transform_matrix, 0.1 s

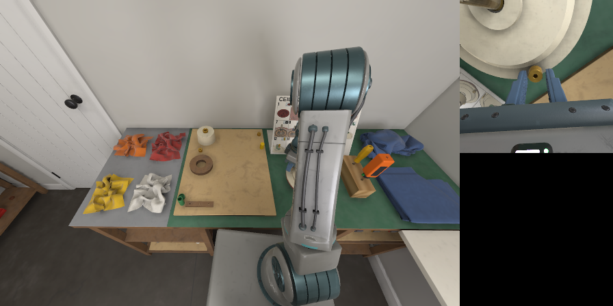R 472 -69 87, 0 0 -100, -86 52 0, 27. Base. Camera 0 158 716, 64 7 -77, 10 -99 0
matrix: -0.516 -0.857 0.002 0.472 -0.857 0.516 -0.004 -0.069 0.002 -0.004 -1.000 0.087; gripper: 0.027
base: 0.000 0.000 0.000

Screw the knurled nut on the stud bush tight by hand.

matrix: -0.166 -0.986 0.004 0.472 -0.986 0.166 -0.003 -0.069 0.002 -0.004 -1.000 0.087; gripper: 0.026
